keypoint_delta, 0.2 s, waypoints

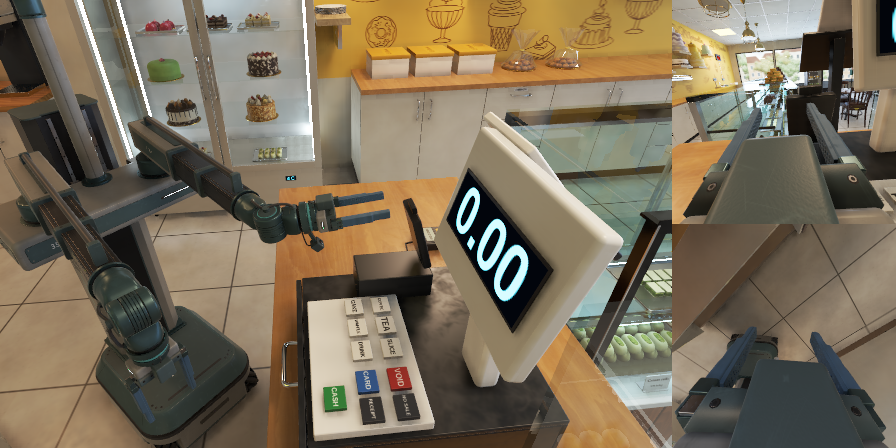R -342 718 477, 0 100 0, -64 0 -77, 80. L 83 450 746, 99 -12 7, 7 -1 -100, 66. Camera 1654, -1 55 83, 100 3 0

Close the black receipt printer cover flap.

R500500500 L510489460497477503496478503
